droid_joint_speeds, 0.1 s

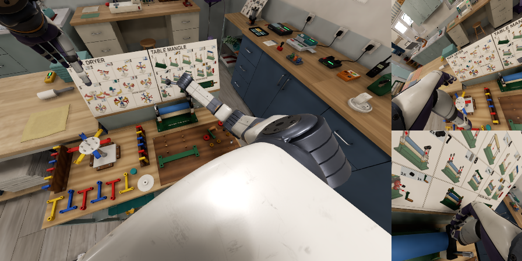R joints 31 28 -18 75 1 -80 59, 638 -416 177, 0 0 -100, 64 -77 0, 7, tips 14 35 124, 24 55 125, 6 57 125, -10 43 56, -22 42 51. L joints 105 18 -78 94 69 -96 73, 563 -5 568, 0 0 -100, -100 0 0, 96, tips 15 12 123, 21 -106 124, 4 -106 125, -13 -107 122, -28 -104 102. Torso joints 911. Base. Head -39 57. Camera 105 -44 782, 42 -34 -84, -63 -78 0

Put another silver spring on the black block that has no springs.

[0.00, 0.00, 0.00, 0.00, 0.00, 0.00, 0.00, 0.94, 0.000, -0.041, 0.010, 0.000, 0.021, 0.010, -0.002, 0.030, 0.010, 0.000, 0.000, 0.000, 0.000, 0.000, 0.000, 0.00, 0.00, 0.00, 0.00, 0.00, 0.00, 0.00, 0.00, 0.000, 0.000, 0.000, 0.000, 0.000, 0.000, 0.000, 0.000, 0.000, 0.000, 0.000, 0.000, 0.000, 0.000, 0.000, 0.000, 0.000, 0.000, 0.00, 0.00, 0.00]
